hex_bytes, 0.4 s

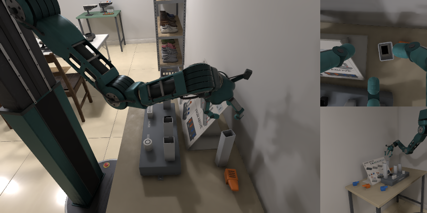R 208 405 468, 44 89 13, -37 31 -88, 59, tips 0 -37 153, 33 19 153, -33 19 153. Base. Camera 689, -3 62 78, 100 6 0

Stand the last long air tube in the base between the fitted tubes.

80E9209FB8837E472399E800800800800800800800800800800800800
